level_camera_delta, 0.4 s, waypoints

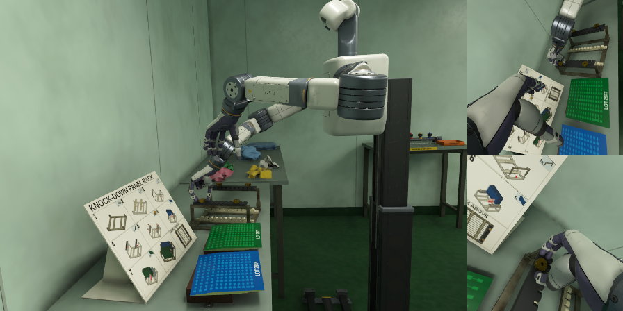R -146 382 1314, 0 100 1, -99 0 17, 33, tips 14 22 124, 23 70 125, 6 70 125, -10 41 59, -22 41 53. L -27 162 1025, 0 100 1, 57 0 -82, 96, tips 15 12 123, 21 -106 124, 4 -106 125, -13 -107 122, -28 -104 102. Base. Camera 1336, -1 16 99, 100 5 0

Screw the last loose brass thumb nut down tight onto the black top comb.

R502500499499409499499t501501500i500500500m500501500r500499507l501498505 L500500500 B500500500
